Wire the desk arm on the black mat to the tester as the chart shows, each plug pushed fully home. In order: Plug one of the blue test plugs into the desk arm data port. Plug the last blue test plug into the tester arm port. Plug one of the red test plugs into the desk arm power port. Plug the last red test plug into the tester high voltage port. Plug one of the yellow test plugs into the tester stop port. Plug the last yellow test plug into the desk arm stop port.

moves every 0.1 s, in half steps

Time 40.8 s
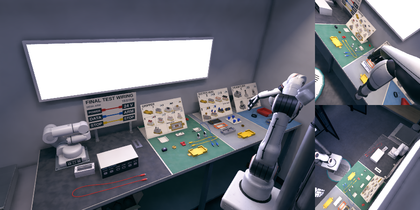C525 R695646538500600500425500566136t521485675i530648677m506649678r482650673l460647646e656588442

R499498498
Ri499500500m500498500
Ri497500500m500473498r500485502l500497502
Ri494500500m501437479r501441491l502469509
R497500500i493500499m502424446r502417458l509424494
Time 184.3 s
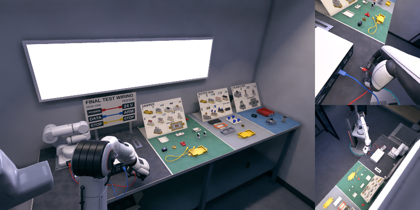C525 R469722455469595509587524542000t526552655i527578656m510564589r486561579l469560572e456590349

R492500519500492500500
R486502528502492499500
R482502533502492499500
R482500533502492499500
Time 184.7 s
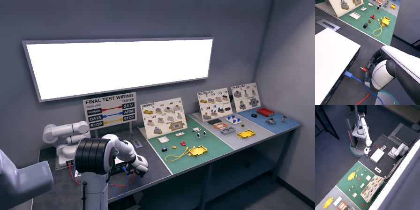C525 R466723462469595508585524548000t526552655i527577656m510564589r486561579l469560572e456592354

R484498532
R486500525
R489498518
R492498516500500500500
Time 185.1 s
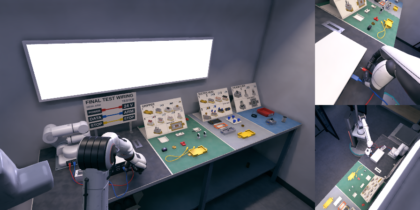C525 R463723467469595507584523549000t526552655i527577656m510564589r486561579l469560572e455593358

R492498516t501508497
R492500513
R494498509
R495498506
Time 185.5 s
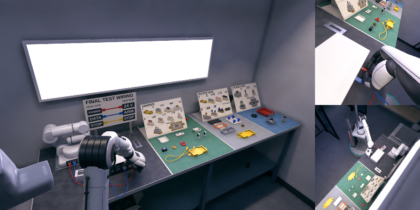C525 R462723470469595507584523549000t526552655i527578657m510564589r486561579l469560572e455594361

R495498506
Rt501509496i501491495
Rt502511495i502489494
Rt502513494i502488493
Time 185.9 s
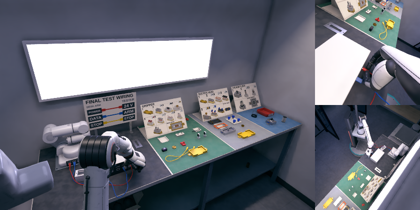C525 R462723471469595507584523549000t525552655i526578656m510564589r486561579l469560572e455595361

Rt503514493i503486492
Rt503517491i503484490
R496498505
R492498509i500483489
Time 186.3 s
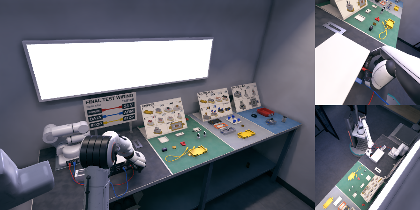C525 R463724471469595507584524548000t526554654i536579658m510564589r486561579l469560572e455595362

R488496511t502514493i494482487
R488496511
R490492507
R489488506t507515493i501482489
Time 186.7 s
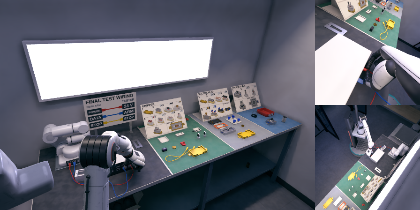C525 R461723472469595507584524548000t523554654i528579657m510564589r486561579l469560572e455595362

R490494507i502483490
R492498509
R493500508
hold
